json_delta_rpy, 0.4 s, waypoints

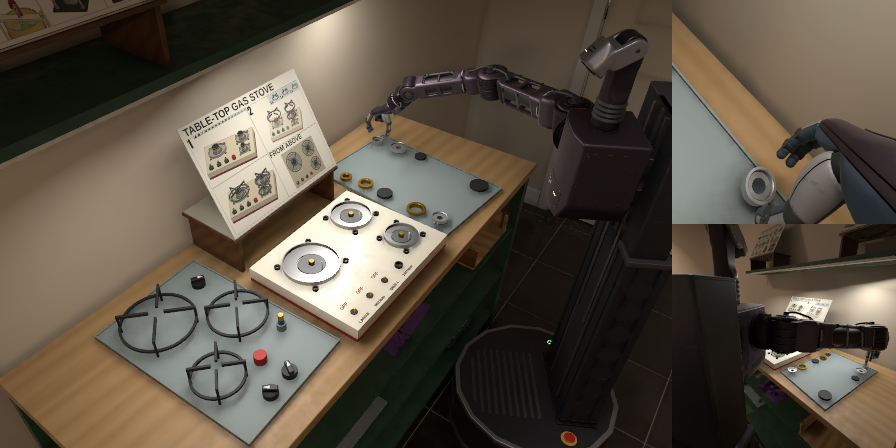R 579 -523 860, 0 0 -100, 91 -41 0, 49, tips 12 8 104, 20 70 105, 6 70 105, -8 34 55, -18 33 50. Base. Camera 503 1212 1873, 10 -77 -64, -99 -13 0

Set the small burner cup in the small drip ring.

{"arm": {"position": {"x": 1.8, "y": 1.7, "z": -2.3}, "rotation": {"roll": -0.1, "pitch": 0.1, "yaw": -25.3}, "thumb": {"thumb_x": 0.1, "thumb_y": -0.2, "thumb_z": 0.0}, "index": {"index_x": -0.5, "index_y": -0.1, "index_z": 0.0}, "middle": {"middle_x": 0.0, "middle_y": 0.2, "middle_z": 0.0}, "ring": {"ring_x": 0.0, "ring_y": 0.1, "ring_z": -0.4}, "little": {"little_x": 0.2, "little_y": 0.2, "little_z": 0.2}}, "base": {"forward": 0.0, "left": -0.1, "turn_left": 0.0}}
